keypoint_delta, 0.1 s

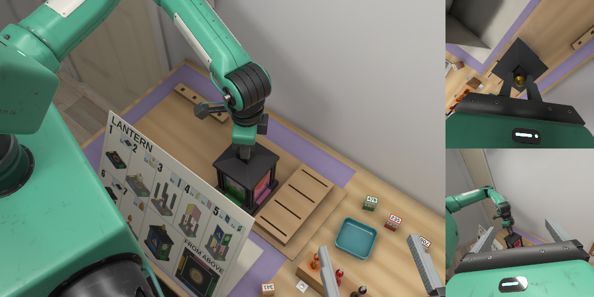R 167 563 196, -11 7 99, 99 -1 12, 110. L 13 829 536, -1 100 0, 14 0 99, 29. Camera 1035, -4 84 54, 100 5 0

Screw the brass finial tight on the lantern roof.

R500500500500500500500500500 L500500499477499499524500504
